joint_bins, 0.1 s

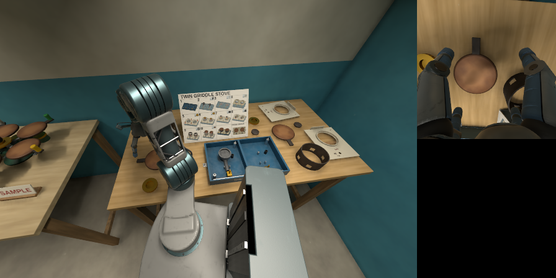R joints 78 -37 5 120 -1 55 75, 331 -364 117, 0 1 -100, -43 -90 -1, 160, tips 0 -93 158, 93 0 157, 0 94 157, -94 0 157. Torso joints 594. Base. Head -83 49. Camera -50 86 714, 9 -65 -75, -99 -13 0

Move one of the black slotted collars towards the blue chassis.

131 138 143 110 127 132 118 255 128 128 128 128 128 128 128 128 128 128 128 128 128 128 128 128 128 128
